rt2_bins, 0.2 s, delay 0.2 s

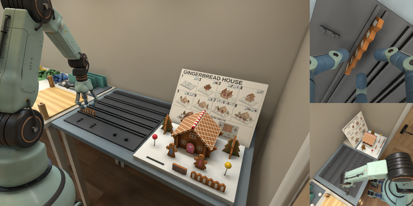R 387 129 77, -1 -1 -100, 99 -12 -1, 43, tips 0 -30 146, 25 15 146, -25 15 147. Base. Camera -267 -554 573, 81 33 -49, 39 -92 1

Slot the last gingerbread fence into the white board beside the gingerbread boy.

0 128 128 127 129 127 128 178 128 128 128 128 128 128 128 128 128 128 128 128
